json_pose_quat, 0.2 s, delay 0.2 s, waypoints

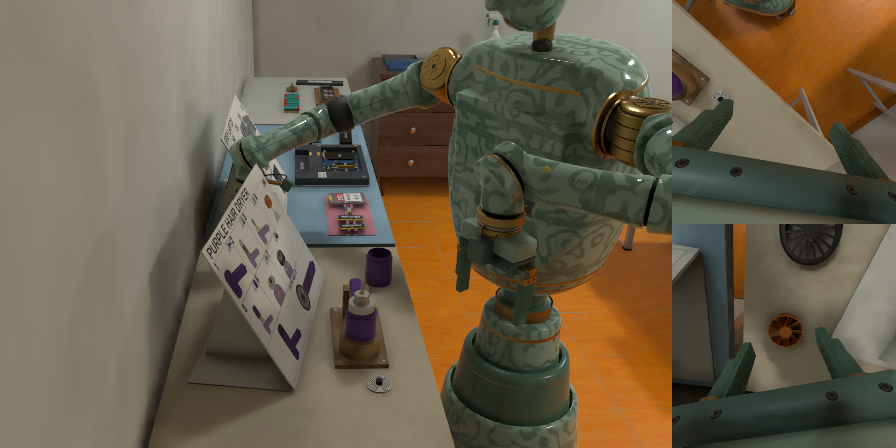R 441 -457 53, 0 -1 -100, 17 99 -1, 70. L 394 242 223, 0 0 -100, 0 100 0, 110. Base. Camera 1132 879 780, -52 -75 -42, -83 56 2
{"right": {"position": [0.441, -0.457, 0.053], "rotation": [0.000, -0.084, -0.996, 0.003], "gripper": 0.070}, "left": {"position": [0.394, 0.242, 0.223], "rotation": [0.000, 0.000, -1.000, 0.000], "gripper": 0.110}, "base": [0.000, 0.000, 0.000]}

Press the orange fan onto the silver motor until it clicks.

{"right": {"position": [0.442, -0.455, 0.022], "rotation": [0.002, -0.088, -0.996, 0.003]}, "left": {"position": [0.394, 0.243, 0.223]}, "base": [0.000, -0.001, 0.001]}
